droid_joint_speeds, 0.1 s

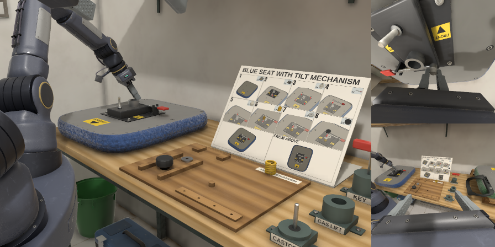R joints 28 -22 -22 100 44 95 79, 283 -344 416, 62 67 -41, 75 -66 5, 110. L joints 70 17 18 91 9 35 125, 390 608 125, 49 9 -86, -19 98 0, 17. Torso joints 427. Base. Camera 248 -724 391, 24 93 -28, 97 -25 0

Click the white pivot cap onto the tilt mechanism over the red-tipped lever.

[0.00, -0.01, 0.01, 0.00, 0.00, -0.01, 0.01, 0.00, 0.00, 0.01, 0.00, -0.01, 0.00, 0.00, 0.00, 0.75, 0.000, 0.000, 0.000, 0.00]
